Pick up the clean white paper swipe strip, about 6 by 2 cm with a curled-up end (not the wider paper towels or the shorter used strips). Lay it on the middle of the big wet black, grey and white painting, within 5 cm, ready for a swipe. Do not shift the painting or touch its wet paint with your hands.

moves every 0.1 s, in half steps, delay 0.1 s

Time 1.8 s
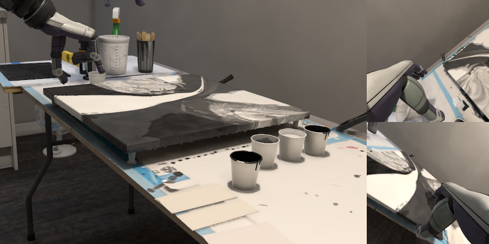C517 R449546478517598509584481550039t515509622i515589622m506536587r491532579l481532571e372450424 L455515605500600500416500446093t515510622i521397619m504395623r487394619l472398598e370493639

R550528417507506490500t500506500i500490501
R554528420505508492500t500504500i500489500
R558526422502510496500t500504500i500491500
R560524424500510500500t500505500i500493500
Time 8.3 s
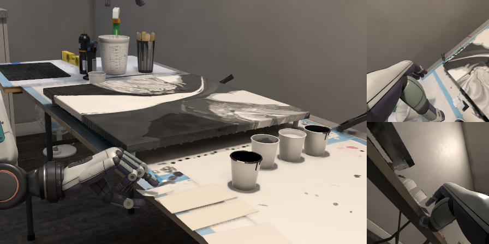C517 R486583421583556504552421534006t518531623i517566623m506537587r491532578l482532570e403510441 L455515605500600500416500446093t515510622i521397619m504395623r487394619l472398598e370493639

Ri502488497
Ri501493498
hold
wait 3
R498480500
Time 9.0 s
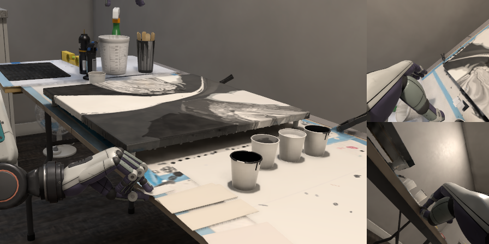C517 R486583421583556504552421534000t521540622i521555621m506537587r491532578l482532570e403510441 L455515605500600500416500446093t515510622i521397619m504395623r487394619l472398598e370493639

R498458500
R503438508
R507432519
R508436525
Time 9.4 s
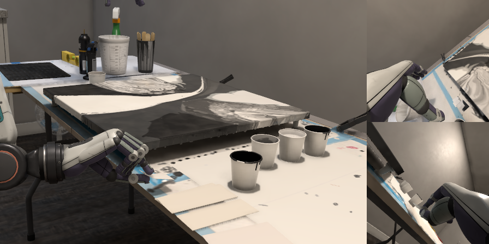C517 R486573422583556504552421534000t521540622i521554621m506537587r491532578l482532570e404499437 L455515605500600500416500446093t515510622i521397619m504395623r487394619l472398598e370493639

R508450529
R507470519500498498500
hold
hold
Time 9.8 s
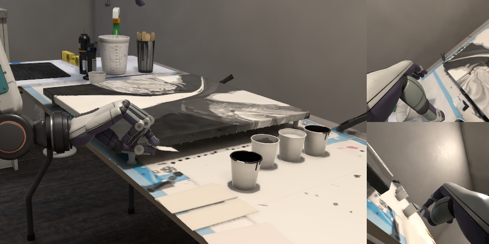C517 R488564427583556504551421534000t521540622i521554621m506537587r491532578l482532570e405487434 L455515605500600500416500446093t515510622i521397619m504395623r487394619l472398598e370493639

R498500500
R498498504
R498484522498498502500
R501468544496496506500
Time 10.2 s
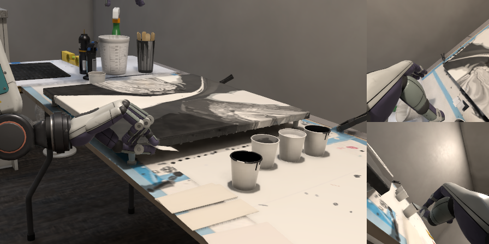C517 R488563428583556505551421535000t521540622i521554621m506537587r491532578l482532570e405487434 L455515605500600500416500446093t515510622i521397619m504395623r487394619l472398598e370493639

R501456566495496508500
R500450580495494508500
R500456590493494508500
R501464596493494508500e484460493
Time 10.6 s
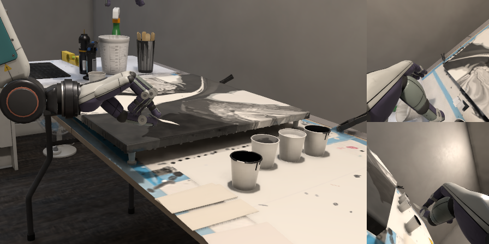C517 R488553446579561505554426540000t521540622i521554621m506537587r491532578l482532570e403470432 L455515605500600500416500446093t515510622i521397619m504395623r487394619l472398598e370493639

R503476600495494508500
R501486602496494506500
R501496604496494506500
R501498604496494506500
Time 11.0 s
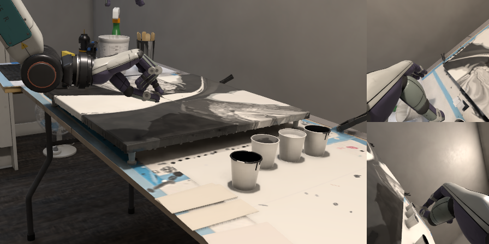C517 R488550466576564505556430545000t521540622i521554621m506537587r491532578l482532570e401467432 L455515605500600500416500446093t515510622i521397619m504395623r487394619l472398598e370493639

R501498604495494508500
R501496604495494508500
R501498604496494506500
R501498604496494506500
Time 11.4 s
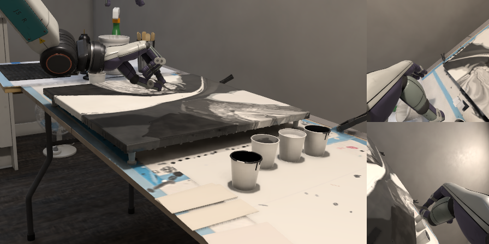C517 R488550489572569506558435550000t521540622i521554621m506537587r491532578l482532570e403471433 L455515605500600500416500446093t515510622i521397619m504395623r487394619l472398598e370493639

R501498604496494506500
R501500602496494506500
R501502600496496506500
R501508592496496506500
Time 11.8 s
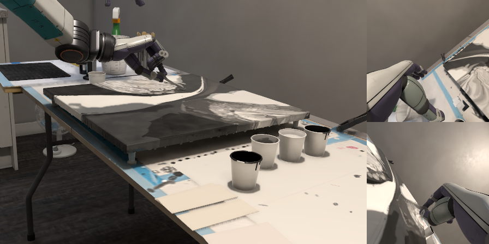C517 R488550515568573506559440554000t521540622i521554621m506537587r491532578l482532570e410485437 L455515605500600500416500446093t515510622i521397619m504395623r487394619l472398598e370493639

R499526576
R498542558498498500500
R499544538
R498538522
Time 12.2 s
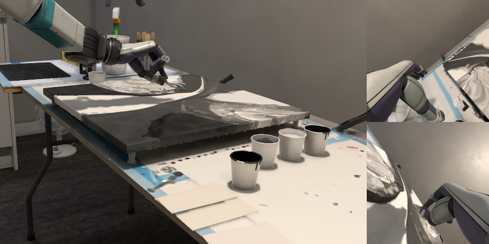C517 R488557528567574506559442556000t521540622i521554621m506537587r491532578l482532570e413495443 L455515605500600500416500446093t515510622i521397619m504395623r487394619l472398598e370493639

R499532512
R499524508
R500512504
hold
